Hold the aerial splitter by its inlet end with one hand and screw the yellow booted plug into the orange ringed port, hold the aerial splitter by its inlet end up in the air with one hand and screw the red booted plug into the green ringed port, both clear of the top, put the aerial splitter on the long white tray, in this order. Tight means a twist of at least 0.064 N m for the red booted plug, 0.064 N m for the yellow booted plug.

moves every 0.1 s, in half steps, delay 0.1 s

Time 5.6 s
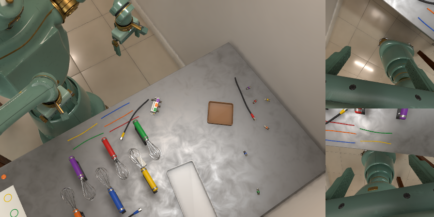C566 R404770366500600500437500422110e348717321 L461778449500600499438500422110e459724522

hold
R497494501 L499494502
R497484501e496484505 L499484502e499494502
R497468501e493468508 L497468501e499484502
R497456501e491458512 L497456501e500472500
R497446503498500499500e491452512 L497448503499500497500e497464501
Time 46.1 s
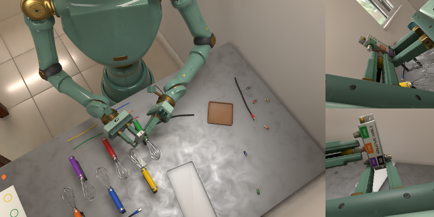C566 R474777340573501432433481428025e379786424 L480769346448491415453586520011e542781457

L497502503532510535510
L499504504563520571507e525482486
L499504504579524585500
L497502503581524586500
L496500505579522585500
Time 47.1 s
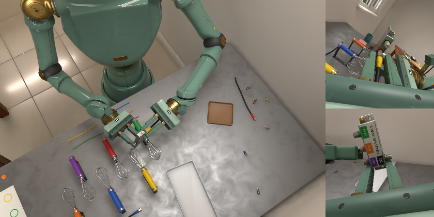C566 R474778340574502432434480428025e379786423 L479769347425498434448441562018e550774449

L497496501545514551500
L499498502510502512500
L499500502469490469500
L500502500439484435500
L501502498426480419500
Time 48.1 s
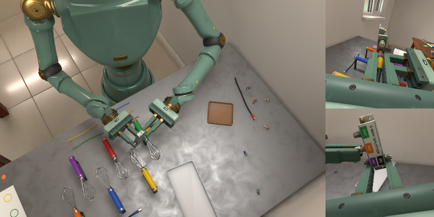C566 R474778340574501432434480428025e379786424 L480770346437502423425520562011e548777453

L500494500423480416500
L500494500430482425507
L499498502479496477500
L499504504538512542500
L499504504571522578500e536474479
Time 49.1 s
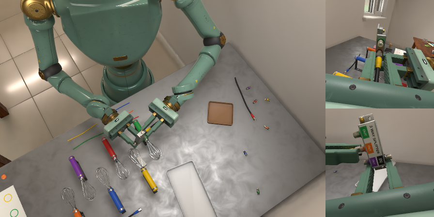C566 R474778340574502432434480428025e379786423 L479770347430502428429481568018e552773450

L495494502577522586500
L497494503575522586490
L497496501550514555500
L500496500513504516500
L500498500473492471500
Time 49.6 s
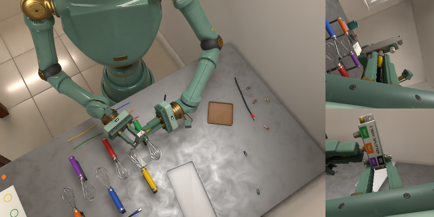C566 R474777340574502432434480428025e379786423 L479769347421492440474414545011e549775448

L500502500442484438500
L500502500425480421500
L501500498423480416500
L501500498425480416500
L503498499424480418500
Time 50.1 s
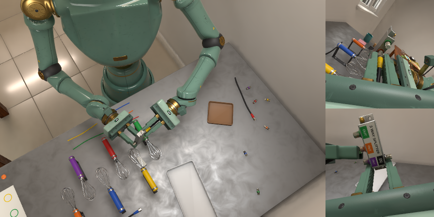C566 R474777340574501433434480428025e379786423 L479770346430502429430478568011e552774450

L501496498422480417500
L500496500421480415500
L500494500423480416500
L500494500427482421510
L499498502474496471507
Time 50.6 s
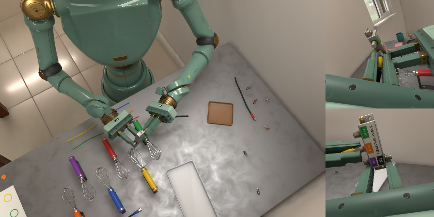C566 R474777340574501432434480428025e379786424 L480769346446496416440571535011e543781457

L499502504534512536500
L499504504570520575500e533476480
L497502503579522585500e540468474
L496502505579524585500e551456468
L497500503575522584500e531472475
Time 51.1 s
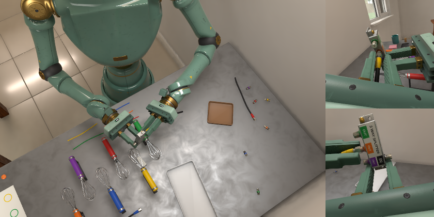C566 R474778340573502432434480428025e379785423 L479769347437501422425524561018e551775452

L497500501575522584500
L495496502577522584500e485508490
L495494502579524585500
L497494503577522584490
L499494502552514560500
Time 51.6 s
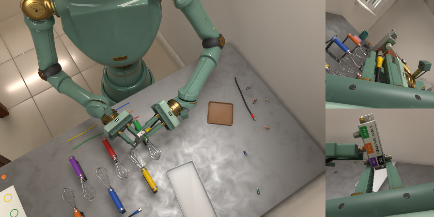C566 R474778340574502432434480428025e379785423 L479769347422496437458429556018e549775449

L499498502518506522500
L497500501477494476500
L498502499444484439500
L500502500427480421500e519490507
L503502499423480416500
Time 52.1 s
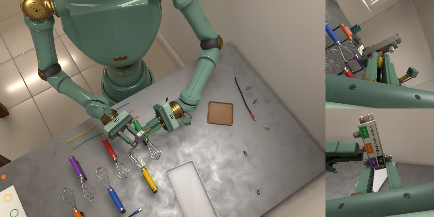C566 R474778340574501433434480428025e378785423 L479769347424498435449439561011e550774449

L503500499425480416500
L503498499425480416500e493510514
L501498498423480416500
L501496498423480416500
L500496500421480415500
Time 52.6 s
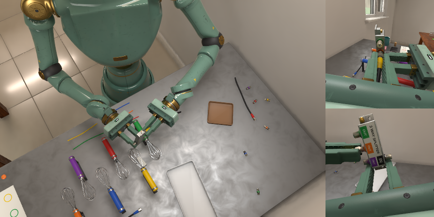C566 R474778340573501432434480428025e379786424 L480769346439501421426536557011e547778454

L500496500422480417500
L497496501445486441500
L497498501474496471500
hold
hold
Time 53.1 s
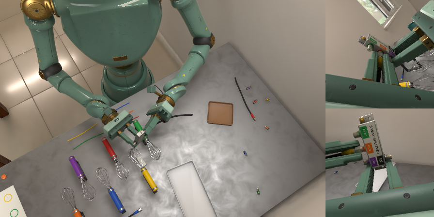C566 R474777340573501432433480428025e379786424 L480769346448491415453586520011e543781457

L497502503534510536507
L496502505565520571500e524484488
L499502504577524584500
L499502504579524585500
L499502504579522585500e551458468
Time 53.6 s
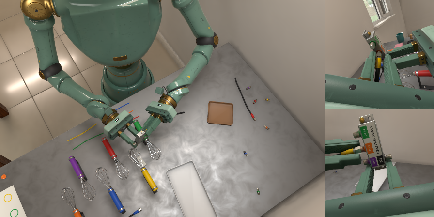C566 R474778340573502432434480428025e379786423 L479769346439500420427540555018e549776453

L497500503581522586500e523478479
L497498503579524585500
L494494504579524587500
L495494502579522587500
L497494501572520580490
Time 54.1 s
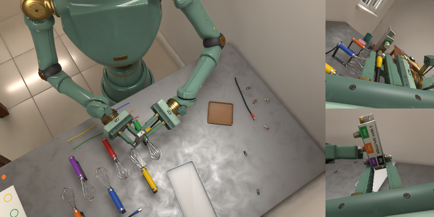C566 R474778340574502432434480428025e379785423 L479769347424498435449439561018e550774449

L499496502542512548500
L499498502506502507500
L498500499465490463500
L500502500437484434500
L503502499426480419500
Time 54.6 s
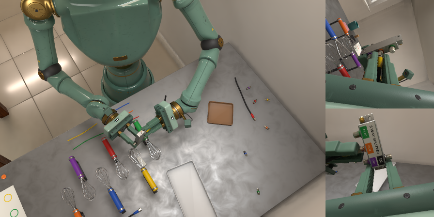C566 R474777340574501432434480428025e379785423 L479769347423495437458429556011e549775449

L503500499425478416500
L503498499423478416500
L501498498421480415500
L501496498423480416500
L500496500423480416500
